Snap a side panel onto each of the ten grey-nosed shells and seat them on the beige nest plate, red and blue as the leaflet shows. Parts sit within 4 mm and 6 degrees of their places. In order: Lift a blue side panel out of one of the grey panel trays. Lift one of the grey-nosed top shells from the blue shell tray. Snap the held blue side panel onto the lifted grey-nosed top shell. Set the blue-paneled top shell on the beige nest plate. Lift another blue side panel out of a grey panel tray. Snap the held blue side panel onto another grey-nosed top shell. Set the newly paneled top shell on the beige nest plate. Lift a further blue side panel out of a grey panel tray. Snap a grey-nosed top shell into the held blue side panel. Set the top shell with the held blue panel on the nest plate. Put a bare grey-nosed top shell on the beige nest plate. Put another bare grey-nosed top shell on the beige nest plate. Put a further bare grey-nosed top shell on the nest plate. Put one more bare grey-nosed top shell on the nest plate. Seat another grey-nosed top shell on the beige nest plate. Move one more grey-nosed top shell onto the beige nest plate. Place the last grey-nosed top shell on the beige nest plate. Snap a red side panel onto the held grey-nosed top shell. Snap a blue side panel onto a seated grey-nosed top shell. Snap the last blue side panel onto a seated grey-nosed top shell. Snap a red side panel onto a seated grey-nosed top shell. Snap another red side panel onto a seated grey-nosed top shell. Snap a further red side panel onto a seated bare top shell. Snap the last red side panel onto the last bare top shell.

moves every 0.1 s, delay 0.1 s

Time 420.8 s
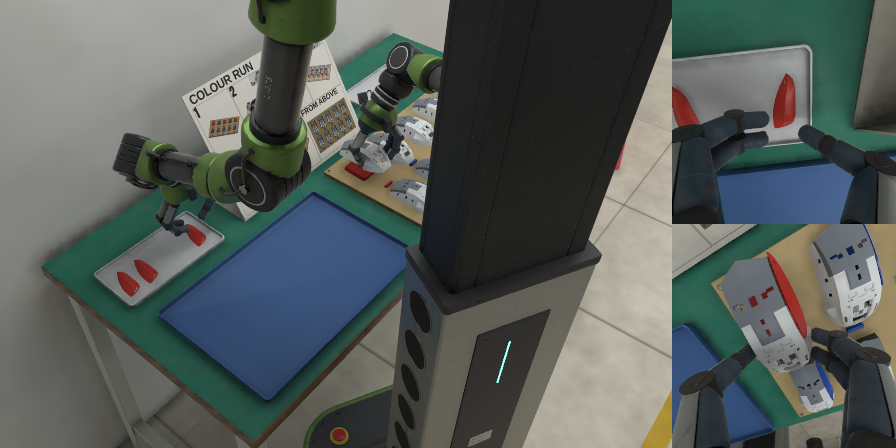C545 R521747553498600504586499551055t500464645i512536647m488535647e583667491 L424754504503600502577496563027t500522629i512478630m488478630e474666447

R502522499 L502522500t500501500i500501500m500501500
R501523499501500501500 L502523499t500501501
R501520499 L502520499t500501501
R501516499 L501516499
R501511499 L501511499
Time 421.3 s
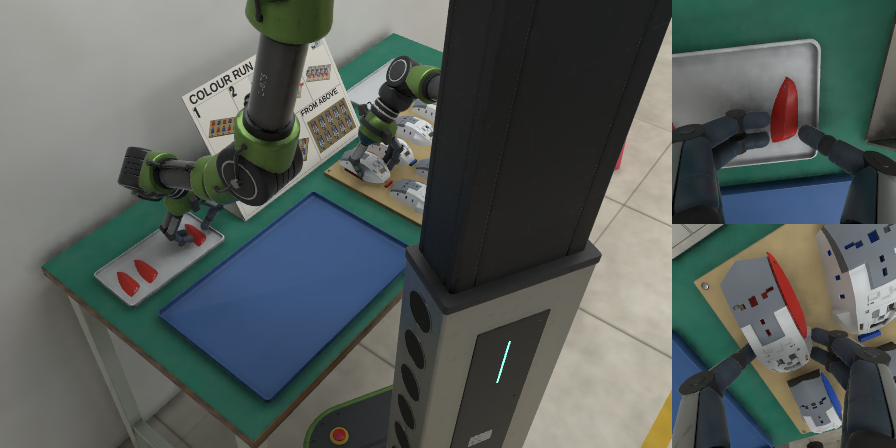C545 R521755553498600505586499551055t500464645i512536647m488535647e582666493 L424762504503600502577496563027t500523630i512479630m488479630e471665449

R501507499
L501503499
hold
Li500499501m500500501
hold
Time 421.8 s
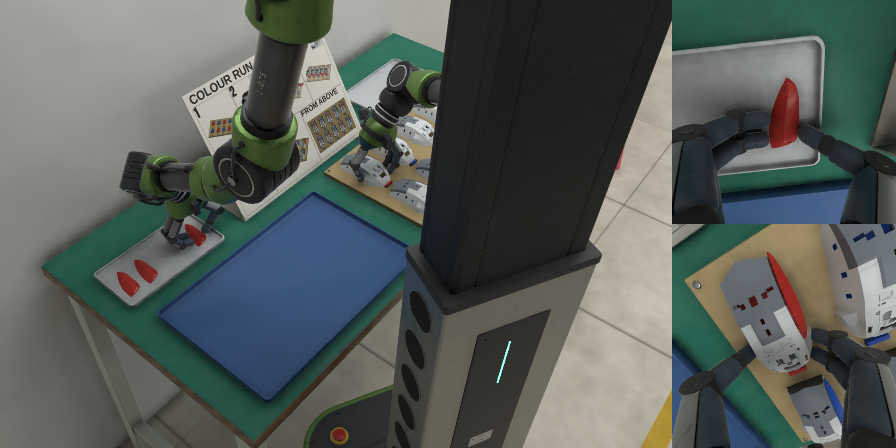C545 R521757553498600505586500551055t500464645i512536647m488535647e582666493 L424764504503600503577496563026t500522629i512479630m488479630e470665450

hold
Rt500508499i500493499m500494499 Lt500496501i500504501m500504501
Rt500499500i500499500m500499500
Rt500498500i500502500m500502500 Lt500495500i500505500m500505500
Rt500498500i500503500m500503500 L501502499t500495500i500505500m500505500
Rt500497500i500504500m500504500 Lt500499500i500501500m500501500
Rt500496500i500504500m500505500 Lt500498499m500502499
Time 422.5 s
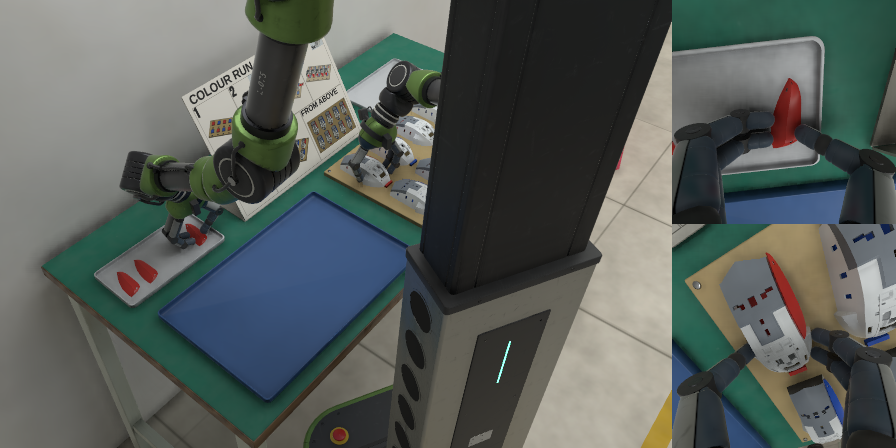C545 R521757553498600505586500551061t500461645i512539647m488538647e582666493 L424763504503600503577496563019t500519630i512482631m488483631e470665450

Rt500496500 Li500501499
hold
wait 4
R501498499
R501494499
R501487499 L501500499
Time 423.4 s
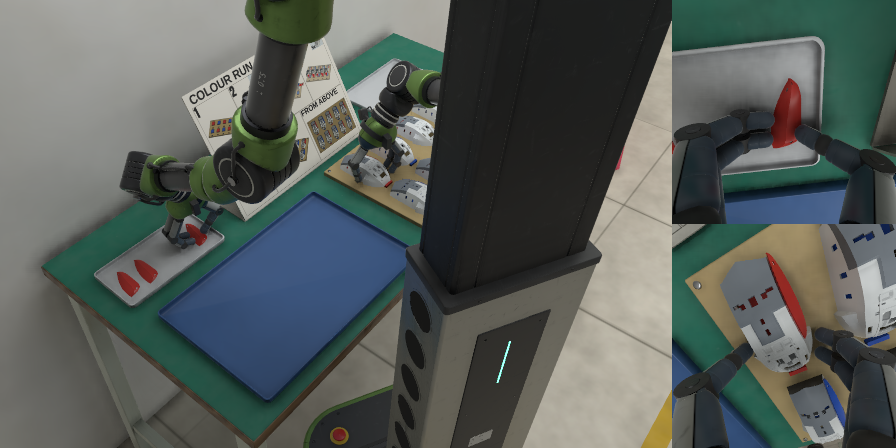C545 R521756553498600505586500551067t500457645i512542647m488542647e582666493 L424763504503600503577496563020t500519629i512482630m488482630e470665450

R502476499 L501496499
R507468499 L502492500
R517464498 L505487503
R533468497499500500500 L509486507
R551476495 L515490512
